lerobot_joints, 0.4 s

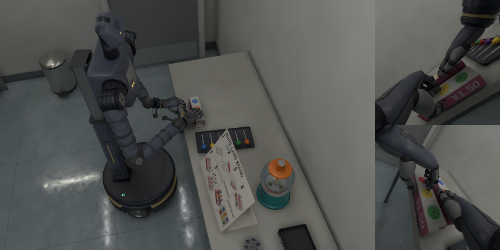R joints 12 26 -49 104 40 -43 -21, 400 13 784, 11 20 -97, 42 88 23, 31, tips 55 104 74, 27 144 97, 4 155 100, -18 145 98, -40 122 85. L joints -16 22 -55 115 -69 -72 85, 344 100 805, 50 13 -86, -83 -20 -52, 27, tips 15 -26 125, 21 -67 125, 4 -68 126, -13 -68 122, -28 -70 109. Torso joints 753. Base. Camera 539 -1342 2453, -7 63 -78, 100 4 -6
{"right_j1.pos": 11.7, "right_j2.pos": 25.8, "right_j3.pos": -49.3, "right_j4.pos": 104.1, "right_j5.pos": 40.3, "right_j6.pos": -43.4, "right_j7.pos": -20.5, "right_grip.pos": 32, "right_thumb_x.pos": 55.3, "right_thumb_y.pos": 103.7, "right_thumb_z.pos": 74.3, "right_index_x.pos": 26.6, "right_index_y.pos": 143.8, "right_index_z.pos": 96.5, "right_middle_x.pos": 4.5, "right_middle_y.pos": 154.6, "right_middle_z.pos": 100.4, "right_ring_x.pos": -17.7, "right_ring_y.pos": 144.9, "right_ring_z.pos": 97.6, "right_little_x.pos": -39.8, "right_little_y.pos": 122.5, "right_little_z.pos": 85.5, "left_j1.pos": -15.9, "left_j2.pos": 21.8, "left_j3.pos": -55.2, "left_j4.pos": 114.6, "left_j5.pos": -68.6, "left_j6.pos": -72.3, "left_j7.pos": 84.7, "left_grip.pos": 29, "left_thumb_x.pos": 14.8, "left_thumb_y.pos": -25.5, "left_thumb_z.pos": 124.5, "left_index_x.pos": 21.3, "left_index_y.pos": -67.5, "left_index_z.pos": 124.9, "left_middle_x.pos": 4.2, "left_middle_y.pos": -68.3, "left_middle_z.pos": 125.7, "left_ring_x.pos": -12.9, "left_ring_y.pos": -68.0, "left_ring_z.pos": 122.0, "left_little_x.pos": -27.5, "left_little_y.pos": -69.7, "left_little_z.pos": 109.4, "t1.pos": 752.6, "forward.pos": 0.0, "left.pos": 0.0, "turn_left.pos": 0.0}

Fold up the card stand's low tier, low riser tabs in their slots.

{"right_j1.pos": 13.6, "right_j2.pos": 23.8, "right_j3.pos": -51.0, "right_j4.pos": 101.2, "right_j5.pos": 38.4, "right_j6.pos": -49.9, "right_j7.pos": -19.1, "right_grip.pos": 16, "right_thumb_x.pos": 55.4, "right_thumb_y.pos": 103.6, "right_thumb_z.pos": 74.3, "right_index_x.pos": 27.8, "right_index_y.pos": 137.9, "right_index_z.pos": 102.8, "right_middle_x.pos": 12.0, "right_middle_y.pos": 124.3, "right_middle_z.pos": 123.4, "right_ring_x.pos": -17.9, "right_ring_y.pos": 139.5, "right_ring_z.pos": 103.5, "right_little_x.pos": -39.8, "right_little_y.pos": 122.6, "right_little_z.pos": 85.4, "left_j1.pos": -15.5, "left_j2.pos": 21.9, "left_j3.pos": -54.8, "left_j4.pos": 114.3, "left_j5.pos": -67.9, "left_j6.pos": -71.8, "left_j7.pos": 84.8, "left_grip.pos": 26, "left_thumb_x.pos": 14.9, "left_thumb_y.pos": -27.3, "left_thumb_z.pos": 124.5, "left_index_x.pos": 21.3, "left_index_y.pos": -67.6, "left_index_z.pos": 124.9, "left_middle_x.pos": 4.2, "left_middle_y.pos": -67.4, "left_middle_z.pos": 125.7, "left_ring_x.pos": -12.8, "left_ring_y.pos": -67.9, "left_ring_z.pos": 121.9, "left_little_x.pos": -27.6, "left_little_y.pos": -69.7, "left_little_z.pos": 109.6, "t1.pos": 751.5, "forward.pos": 0.0, "left.pos": 0.0, "turn_left.pos": 0.0}
